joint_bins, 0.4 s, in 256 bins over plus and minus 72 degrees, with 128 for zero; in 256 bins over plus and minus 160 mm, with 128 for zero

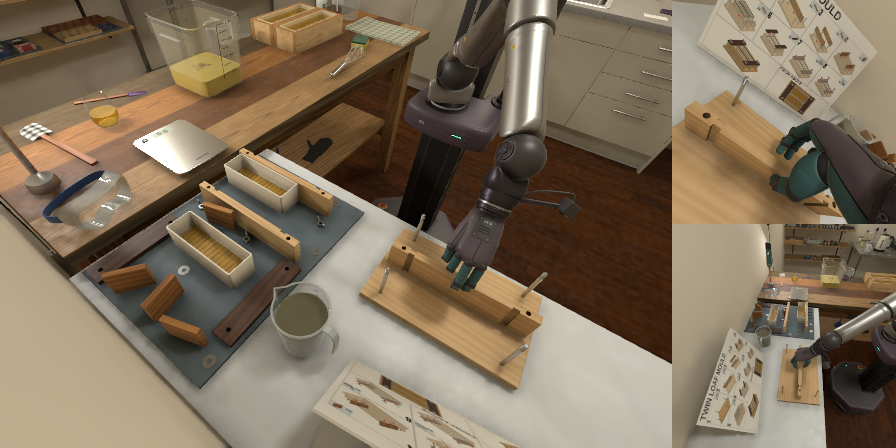R joints -35 42 -8 77 -21 29 42, 640 297 96, -1 0 -100, 100 8 -1, 29, tips 15 25 125, 23 69 125, 6 69 125, -10 40 66, -21 39 60. Torso joints 662. Base. Camera 1076 269 625, -55 -35 -76, -59 80 5

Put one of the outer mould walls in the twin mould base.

146 119 136 129 135 132 108 79 128 128 128 128 128 128 128 128 128 128 128 128 128 128 128 128 128 128 128
